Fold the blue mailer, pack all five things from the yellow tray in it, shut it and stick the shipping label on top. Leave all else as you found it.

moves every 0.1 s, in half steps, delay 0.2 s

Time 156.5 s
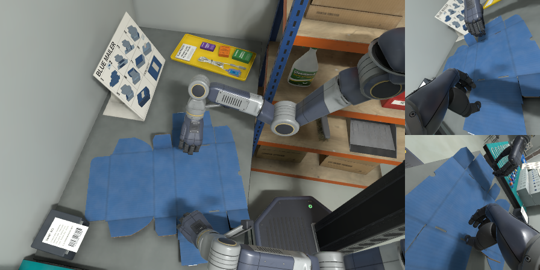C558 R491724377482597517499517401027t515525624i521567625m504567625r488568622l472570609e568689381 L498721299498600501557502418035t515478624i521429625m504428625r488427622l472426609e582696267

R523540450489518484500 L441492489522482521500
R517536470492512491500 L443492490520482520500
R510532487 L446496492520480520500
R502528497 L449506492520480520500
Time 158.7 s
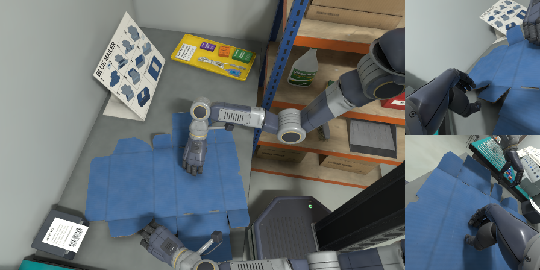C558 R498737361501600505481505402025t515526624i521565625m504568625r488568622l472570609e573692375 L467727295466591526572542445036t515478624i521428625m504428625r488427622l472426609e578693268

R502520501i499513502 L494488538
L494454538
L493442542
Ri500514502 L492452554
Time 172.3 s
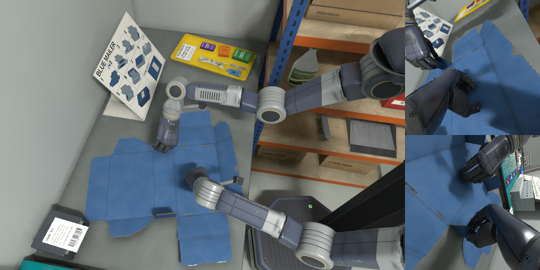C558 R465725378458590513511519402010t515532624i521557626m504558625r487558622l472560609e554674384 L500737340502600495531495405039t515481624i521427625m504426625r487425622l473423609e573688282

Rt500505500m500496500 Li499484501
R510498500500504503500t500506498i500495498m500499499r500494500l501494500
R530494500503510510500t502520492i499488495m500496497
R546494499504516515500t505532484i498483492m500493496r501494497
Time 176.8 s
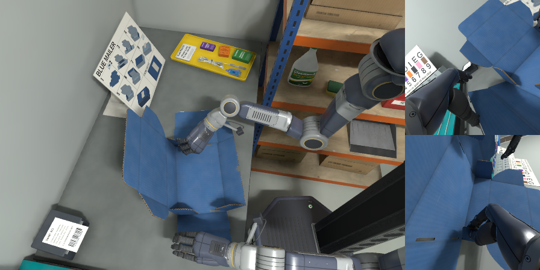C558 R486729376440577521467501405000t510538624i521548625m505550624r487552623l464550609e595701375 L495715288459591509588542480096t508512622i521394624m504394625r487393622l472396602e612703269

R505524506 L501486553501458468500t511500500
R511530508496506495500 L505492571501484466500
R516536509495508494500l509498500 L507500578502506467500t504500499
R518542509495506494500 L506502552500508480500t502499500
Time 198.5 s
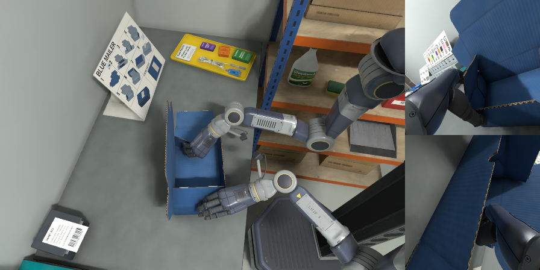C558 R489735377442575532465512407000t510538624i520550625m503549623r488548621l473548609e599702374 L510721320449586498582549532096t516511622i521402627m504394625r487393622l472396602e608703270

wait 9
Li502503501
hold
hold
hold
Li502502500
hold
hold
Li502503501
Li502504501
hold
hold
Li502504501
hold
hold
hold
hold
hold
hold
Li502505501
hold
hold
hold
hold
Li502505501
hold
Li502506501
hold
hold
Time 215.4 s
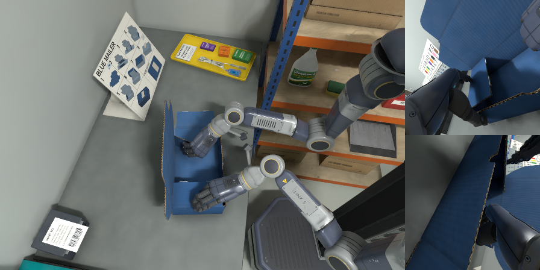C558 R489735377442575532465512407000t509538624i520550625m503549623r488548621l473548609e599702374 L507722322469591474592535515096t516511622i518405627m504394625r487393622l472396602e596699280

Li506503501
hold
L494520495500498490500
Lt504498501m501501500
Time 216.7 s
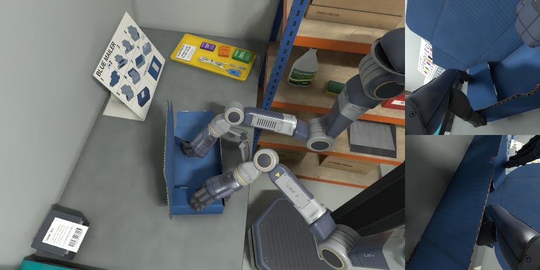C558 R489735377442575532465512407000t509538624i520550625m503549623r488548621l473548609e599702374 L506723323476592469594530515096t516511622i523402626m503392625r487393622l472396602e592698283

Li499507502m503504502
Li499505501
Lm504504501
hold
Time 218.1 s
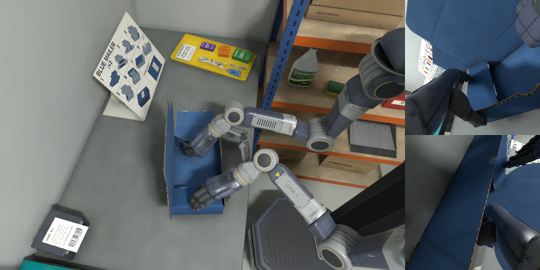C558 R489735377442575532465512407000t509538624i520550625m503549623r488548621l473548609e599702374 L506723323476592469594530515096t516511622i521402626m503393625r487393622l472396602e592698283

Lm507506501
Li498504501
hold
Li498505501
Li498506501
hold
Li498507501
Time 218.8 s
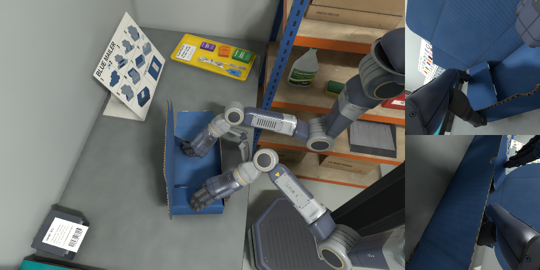C558 R489735377442575532465512407000t509538624i520550625m503549623r488548621l473548609e599702374 L506723323476592469594530516096t516511622i521402626m503393625r487393622l472396602e592698283

Lm508506502
Li497508502
hold
Li497506501m508506501
hold
Li497504501
hold
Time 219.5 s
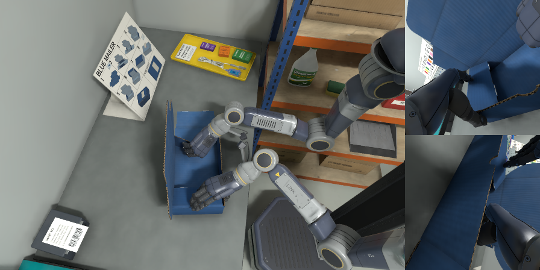C558 R489735377442575532465512407000t509538624i520550625m503549623r488548621l473548609e599702374 L506723323476592469594530516096t516511622i521403627m504393626r487393622l472396602e592698283

Li497504500
Li497502500
Li499500500
Li500498499m501506501
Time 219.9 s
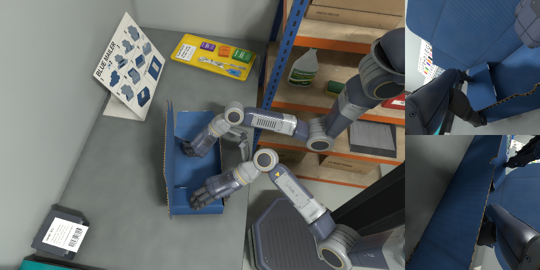C558 R489735377442575532465512407000t509538624i520550625m503549623r488548621l473548609e599702374 L506723324476592469594530515096t516511622i519404627m509393625r487393622l472396602e592698283

Li500496499
Li500495498m500507501
Li501494498m499507501
Li501493497
Li502492497m498508501
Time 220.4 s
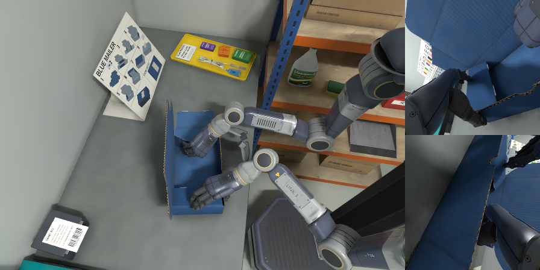C558 R489735377442575532465512407000t509538624i520550625m503549623r488548621l473548609e599702374 L506723324476592469594530515096t516511622i519402626m509393625r487393622l472396602e592698283

Li502491497m498508502
Li502492497m499509502
Li501493497m499509502
Lm498509502
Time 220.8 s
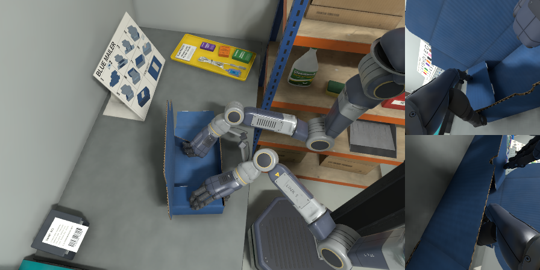C558 R489735377442575532465512407000t509538624i520550625m503549623r488548621l473548609e599702374 L506723324476592469595529514096t516511622i521396625m508392624r487393622l472396602e592698283

hold
Li501495498m497510503
Li501495498
Li501496499m497510503
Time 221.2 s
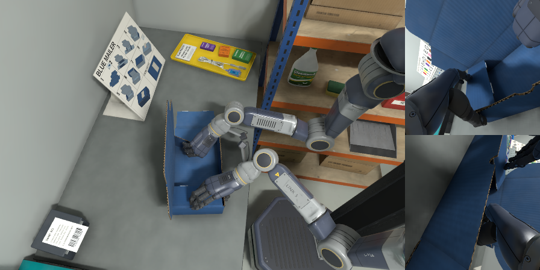C558 R489735377442575532465512407000t509538624i520550625m503549623r488548621l473548609e599702374 L506723324476592469595529514096t516511622i521395624m507392624r487393622l472396602e592698283

Li499500500m496510502
Lm496511502
Li499503501
hold
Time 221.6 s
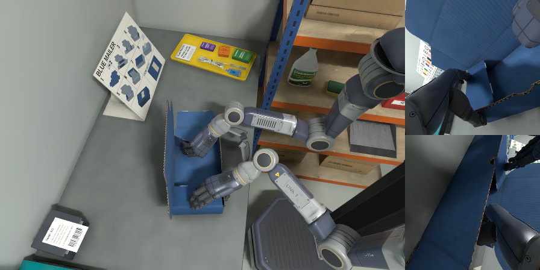C558 R489735377442575532465512407000t509538624i520550625m503549623r488548621l473548609e599702374 L506723324476592469595529514096t516511622i521392623m505392625r487393622l472396602e592698283

hold
hold
Lm497512502
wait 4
Lm498513502
hold
L499514484500502493500t501490503i500509501m499511501r500505500l500503502
L506504475500528493500t500491502i500516501m500514500r500512500l500509505
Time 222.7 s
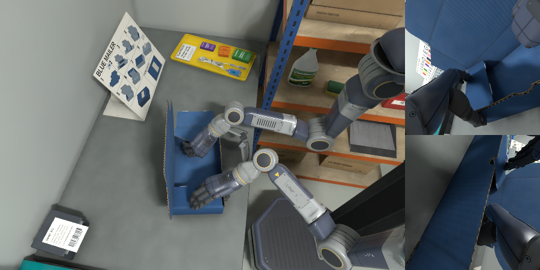C558 R489735377442575532465512407000t509538624i520550625m503549623r488548621l473548609e599702374 L506723324476592469595529513096t516511622i521394624m504393625r487393622l472396602e592698283

R505526496 L514494468500552490500t498492502i500514501m500513500
L515492469501560488500t497495501i500513500m501513500r500510499l501509504
L509496474501560488500i500507501m501513501r500511500l501509503
L496498482502560484500i500506500m500506500r500505500l500504502
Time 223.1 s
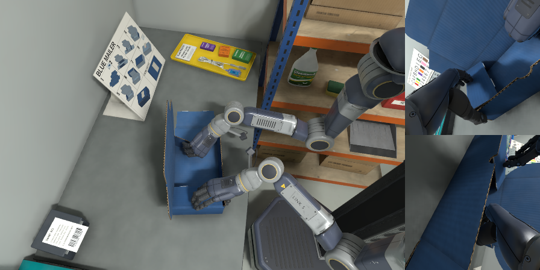C558 R489735377442575532465512407000t509538624i520550625m503549623r488548621l473548609e599702374 L508722321473593475596526492089t518507624i521406625m503401625r487403622l472403606e599701276

L485500486500558480500m500505500r500505500l500504501
L478502493495554476500m500505500
L474502498494548475500t500491501i501503500m500502500
L475504504492544477500t501484501i500506500m501502500
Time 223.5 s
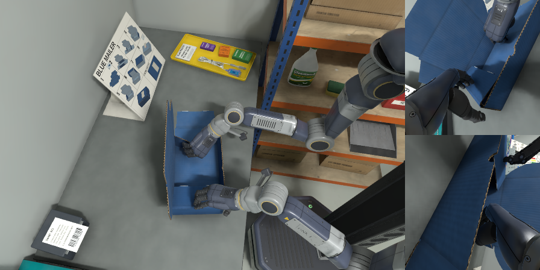C558 R489735377442575532465512407000t509538624i520550625m503549623r488548621l473548609e599702374 L508721318474596488585517451077t515504624i520414625m504411625r487412622l472411609e603702270

L475510504490542480500t501479501i500509500m501503501
L474518505490540480500t501484500m500504501
L475526504490540480500t500488499i500504500m500504501
L477530500488540486500t499508499i500492500m500496501
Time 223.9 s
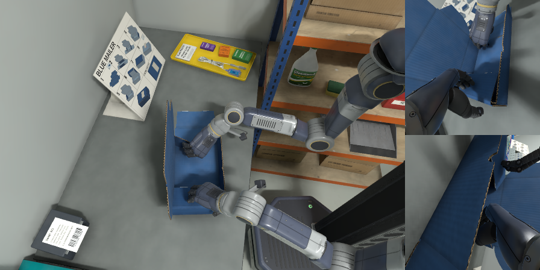C558 R489735377442575532465512407000t510538624i520550625m503549623r488548621l473548609e599702374 L504720319484598490568504427061t515492625i521418625m504415624r487414622l473413609e590699272

L480530497484538491500t499512499m500494501
L482530494481538498500m500494501
L483530490479536504500
L483534482478534509500t500501500m500500501
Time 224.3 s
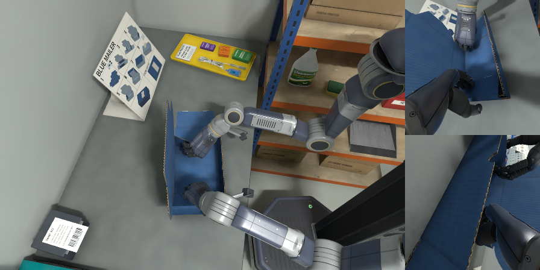C558 R489735377442575532465512407000t509538624i520550625m503549623r488548621l473548609e599702374 L499726320491598484539489409057t515488625i521417625m504414625r487414622l473413609e578693273

L485534476483530510500
L492522471491518506500m500502500
L498510469
L501506476i500503501m500503500
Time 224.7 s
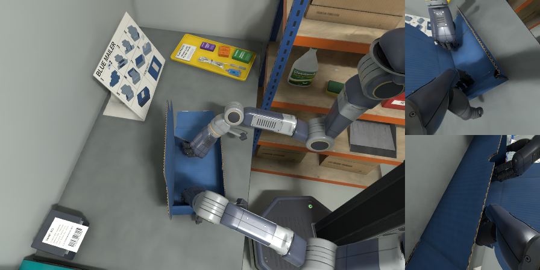C558 R489735377442575532465512407000t509538624i520550625m503549623r488548621l473548609e599702374 L495732317480595474515477404064t515492624i521413625m504412626r487414622l473413609e573690273

L499502482
L499500484i500504501m500504500
L499500484i500506500m500505499
L499502482m500507499
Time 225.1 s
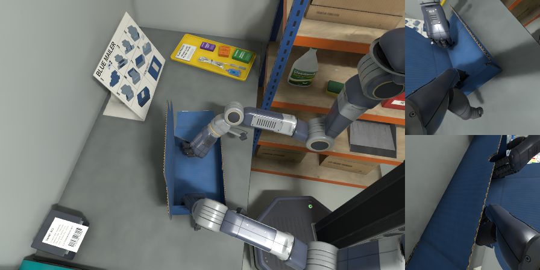C558 R489735377442575532465512407000t509538624i520550625m503549623r488548621l473548609e599702374 L495733312478594474512476404066t515492624i521411626m504411626r487413622l473413609e574691271

L498502479i500508500m500508499r501504500
L499504482i500510500m500510499
L499508484i500511500m500511499r501506500
Li500512500m500512499r500507500
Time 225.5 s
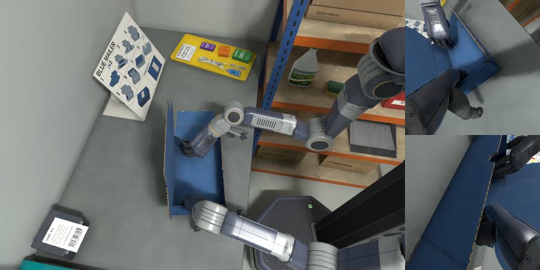C558 R489735377442575532465512407000t509538624i520550625m503549623r488548621l473548609e599702374 L495733311478594474512477403068t515492624i521409625m504409626r487411621l473413609e575691270

Li500513500m500513499
Li500513500m500513499r500507500
L499506482i500514500m500514498r501507500
Li500514500m500514498r501507500
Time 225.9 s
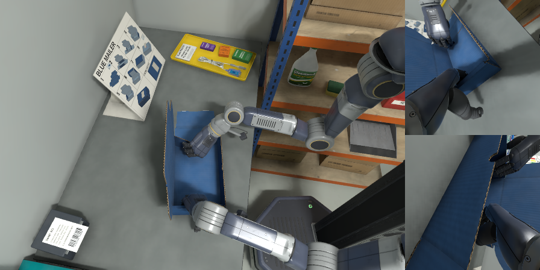C558 R489735377442575532465512407000t509538624i520550625m503549623r488548621l473548609e599702374 L495733311478594475512477403066t515492624i521411625m504410626r487412621l473413609e575691270

hold
hold
L499502482
L500500477
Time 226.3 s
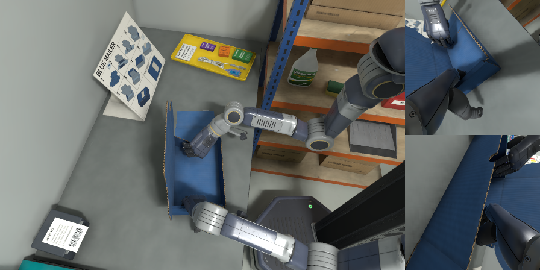C558 R489735377442575532465512407000t509538624i520550625m503549623r488548621l473548609e599702374 L495734311478594475512477403062t515492624i521415625m504415625r488415622l473413609e575692270

L499500474r500504500
L500500480
R504524501 L499500482r500503500
hold
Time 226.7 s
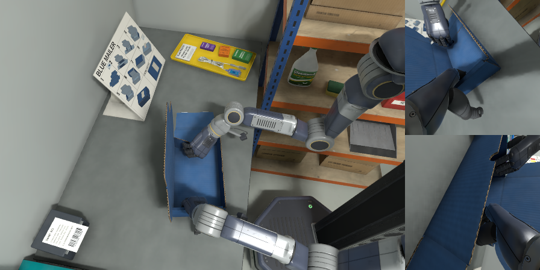C558 R489735376442575532465512407000t509537624i520550625m503549623r487549621l473548609e600702373 L495733309478594475512477403061t515492624i521416625m504415625r488416622l473413609e575692270

Li499509499r500502500
Li499508499m500509499
hold
Li500508500m501508499r500502500
L500500487501500506500t500495500i500505500m501504500r500501500l500504500
L502500491513504522500i500502500m500501500
L504498495526510539500t500495500i500501500m500501500r500501500l500504500
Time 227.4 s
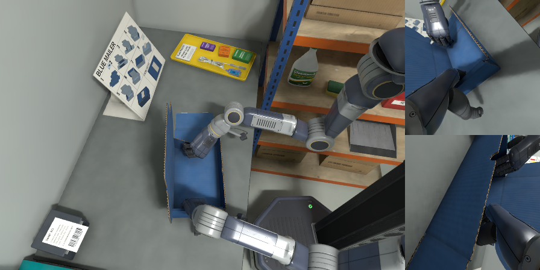C558 R489735376442575532466512407000t509537624i520549625m503550623r487549621l473548609e599702374 L495733309478594474512476404061t515492624i521416625m504415625r488415622l473413609e575692269

L504492495531518548500t500496500m500501500r500500499l500504500
L500488497528522546500t500498500i500502500r500501500l500501500
L497490500516514529500t501493499i500505500m500502499r500501500l500499500
L499496502t501487498i500508500m500504499r500502500l500499500
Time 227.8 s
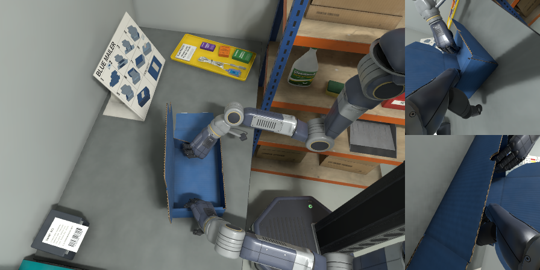C558 R489735376442575532465513407000t509537624i520549625m503550623r487549621l473548609e599702373 L495733308454588492506494400056t515486624i521415625m504415625r488415621l473418609e589698266

L500500500t501486498i500509500r500502500
L501502496t501487498i500510499m500506500r500502500
L500504493i500510499m500507500r500502500
R503520502500500493500 L500508493t499513502i500502500m500503501r500505500l500503500
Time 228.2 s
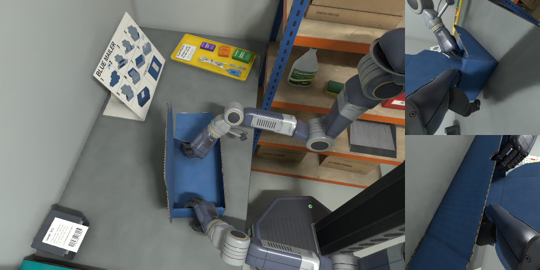C558 R489735376442575532465513407000t509537624i520549625m503550623r487549621l473548609e599702374 L494732310443582501501501400038t516472623i521421625m504419624r488417621l473417609e593700266

R498506499500500487500 L500514490r500504500
R494492498499502482500 L500518490
R496492499500502487500 L500520490i501503500m500502500
L499516492
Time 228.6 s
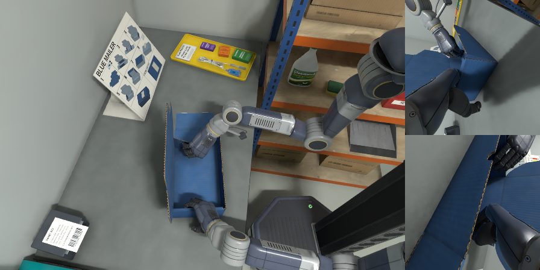C558 R489735376446578531466514407000t510538624i520550625m503550624r487549621l473548609e598702374 L494733310443582501501502400045t515481624i521421625m504421626r488421621l473420609e593700266

L500520490
L500526490i500503500
L500532490
L500536487
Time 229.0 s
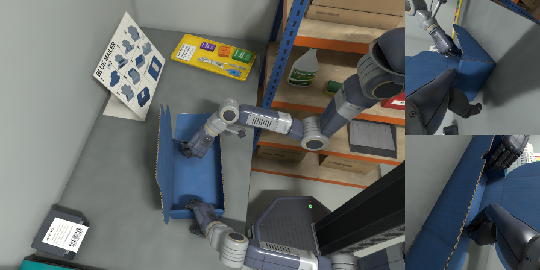C558 R489734376448580532467516407000t510538624i520550625m503550624r487550622l473548609e595701374 L494734309443582501501502400046t515483624i521422625m504422626r488422621l473420609e593700266

L500536487
hold
hold
Li500501501
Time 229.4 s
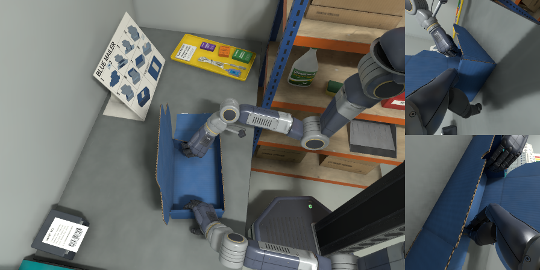C558 R489734376448580531467515407000t510538624i520550625m503550624r487550622l473548609e595701374 L494735309444583502501503400045t515483624i521424625m504423626r488422621l473420609e593700266

hold
Rt508535482m502492496l502499500
L498528489i499500500
L498494499i499500499
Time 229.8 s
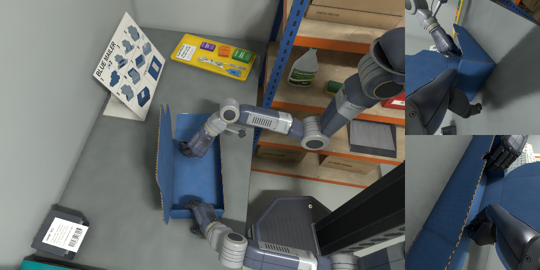C558 R489734376448580531467515407000t510538624i520550625m503550624r487550622l473548609e595701374 L494735309445583502501503400045t515483624i521423626m504423626r488422621l473420609e593700266

L500452510
L504412515i500501499
L515396514502500504500
L526418515508490493500i501499500
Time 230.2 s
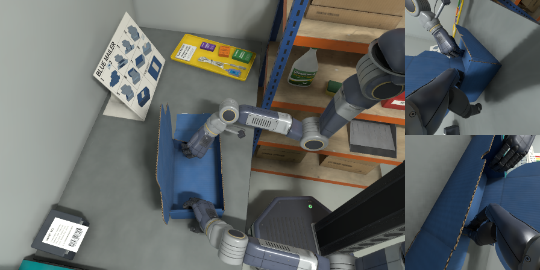C558 R489734375449580532467516407000t510538624i520550625m505550623r487549621l474548609e595701374 L493728310444583501501501400045t515483624i520423625m504423626r488422621l473420609e592700266

L536450522516476479500
Rl499499499 L536474525520466473500
L532488524523462472500
L526496525524460475500
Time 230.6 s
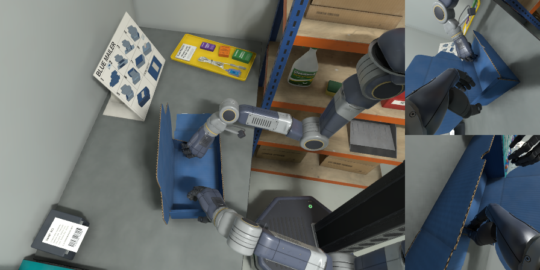C558 R489734376449580532467516407000t510538624i520550625m505550624r487550621l474548609e595701374 L500713314452588501513509401045t515483624i521423625m504423626r488422621l473420609e591699267

L524498525524456478500
L524498525524456478500
L521498526524456478500
L521500526524456478500
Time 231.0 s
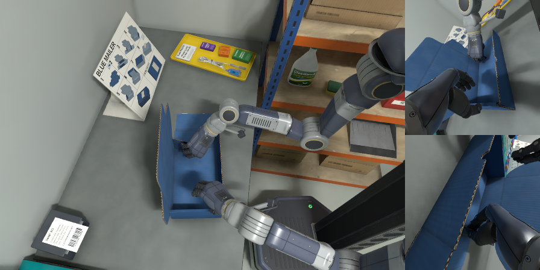C558 R489734376449580532467516407000t510538624i520550625m505550624r487550621l473548608e595701374 L506713320468595505546520414045t515483624i521423625m504423626r488422621l473420609e596701268

Rt507535482l501500500 L522500524524456478500
L523500522524456478500
L522498524524456478500
L522500524524454478500
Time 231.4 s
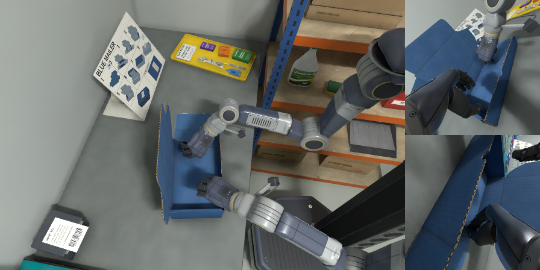C558 R489734376449580532467516407000t510538624i520550625m505550624r487550622l473548609e595701374 L511713325482597514575523438045t515483624i521423625m504423626r488422621l473420609e601702270

L523500522524454478500
L523500522524456478500
L522500521524458478500
L515500514515472486500
